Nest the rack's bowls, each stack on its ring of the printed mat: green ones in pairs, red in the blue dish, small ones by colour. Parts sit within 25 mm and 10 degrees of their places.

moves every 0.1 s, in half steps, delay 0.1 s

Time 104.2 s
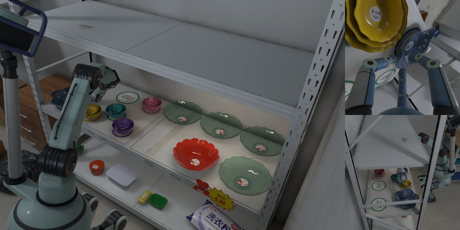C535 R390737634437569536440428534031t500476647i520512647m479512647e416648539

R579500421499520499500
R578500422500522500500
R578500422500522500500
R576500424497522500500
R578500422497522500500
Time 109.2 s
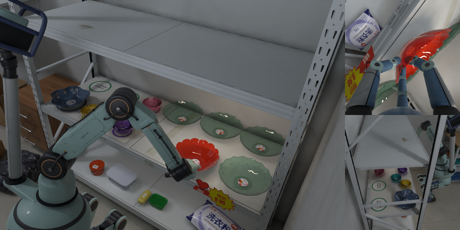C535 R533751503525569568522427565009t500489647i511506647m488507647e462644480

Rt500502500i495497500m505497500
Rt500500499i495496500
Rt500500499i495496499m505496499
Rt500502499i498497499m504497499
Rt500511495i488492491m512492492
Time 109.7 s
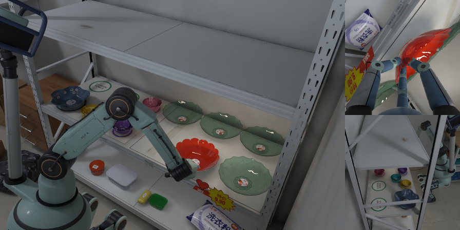C535 R533751503525569568522427565003t500489647i506504648m492505648e462644480

Rt500520490i478487483m521487484
Rt500525484i472483474m528483475
R499496501t500524485i473483476m527484477
R499470501501500501500i473483476
R499438501
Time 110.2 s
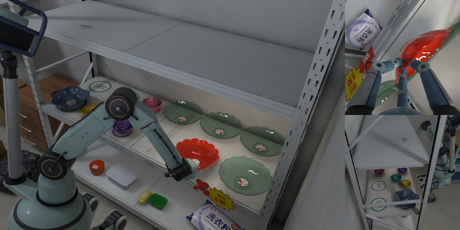C535 R533748503524569568523427565000t500492646i505504646m494505646e460643480

R500412500
R500398500
R496400504501498501500
R486420514501494501500
R465452536501486499500
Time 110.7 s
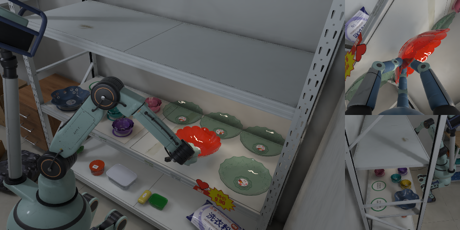C535 R531724504523569569522428566000t500492646i505504646m494505646e447632482

R444482557501480499500
R429494571501474501500
R424498574501472501500
R422500575501474501500
R422500575501474501500
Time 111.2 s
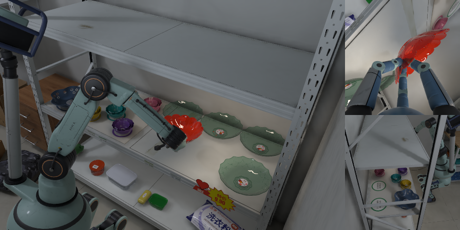C535 R512721523507569572507428569000t500492646i504504646m494505646e438628489

R422500575500472500500
R424500574500472500500
R421498576501474501500
R421498576501476501500
R421500576501476501500
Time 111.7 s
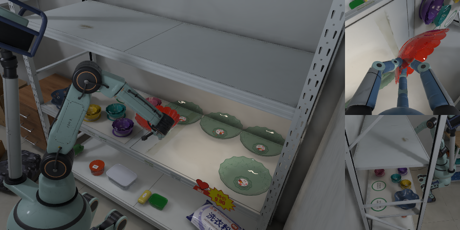C535 R490721544489569571490428569000t500492646i504504646m494505646e428624494

R424500574503476500500
R422500575503474500500
R424498574501476501500
R424498576501476501500
R422498578501474501500
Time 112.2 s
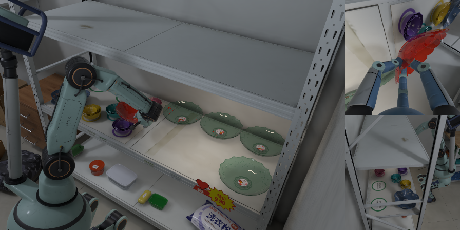C535 R468721564473569567475428564000t500492646i504504646m494505646e422623498

R422500578501474501500
R424500576501474501500
R424500576501472501500
R422498578503472500500
R422498578501472501500
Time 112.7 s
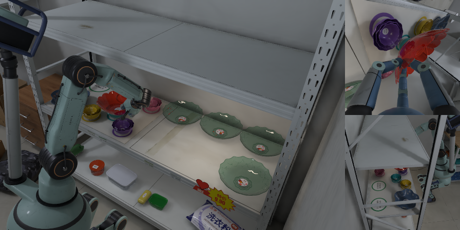C535 R445721585457569558459428556000t500492646i504504646m494505646e420625504

R421500579501472501500
R424500579501472501500
R422500578501472501500
R424500576501474501500
R424500576503476503500
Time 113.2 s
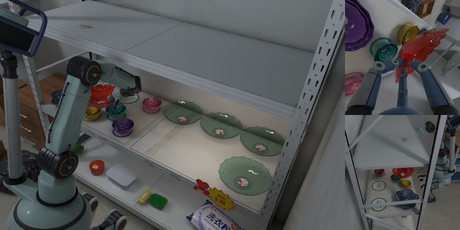C535 R423721606443569544446428543000t500492646i504504646m494505646e421631516

R421500579503476503500
R419500578501476501500
R421498576501480501500
R421498576503482500500
R421500576503484500500
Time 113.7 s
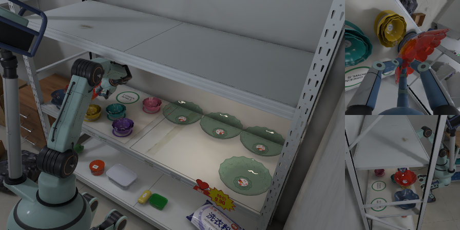C535 R400721627435569531438428530000t500492646i504504646m494505646e418642532

R422500575501486501500
R421500576503486503500
R421500574503486503500
R435500560501490501500
R454500544501494501500
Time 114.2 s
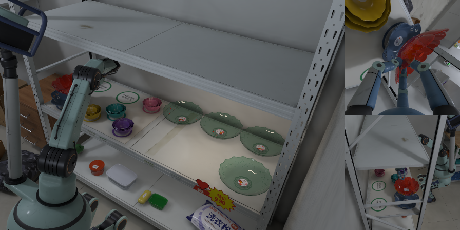C535 R379721646431569522434428522000t500492646i504504646m494505646e411658548

R477498522
hold
hold
hold
R493508515501498501500
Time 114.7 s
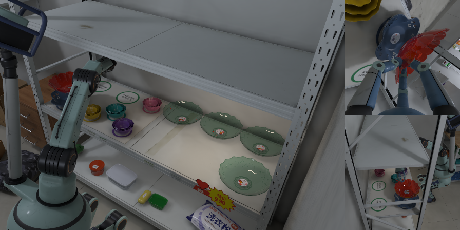C535 R376721649431569521434427521000t500492646i504504646m494505646e410661551

R483518528501496501500
R483538525
R491554514500498500500
R497560506
R499560501500500500500
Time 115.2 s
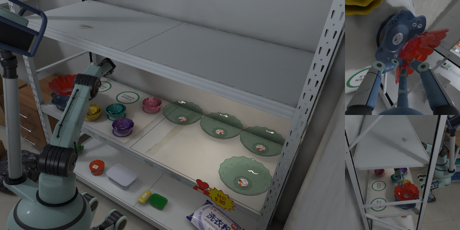C535 R373733654430569519434427519000t500492646i504504646m494505646e408672557

R500546500
R500530500501500499500
R500524500500500497500
R499524499t500522486
R500524500t500515490i481488484m518488485
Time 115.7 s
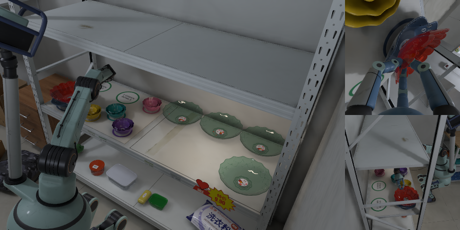C535 R373742654431570519433429519000t500492646i504504646m494505646e408675558

R500522500500500500500t500501497i497497495m503497495
R500512500t500491500i510504500m492503500
R500504500t500490501i511505501m490504501
Rt500491502m490504502
Rt500494501m495503501
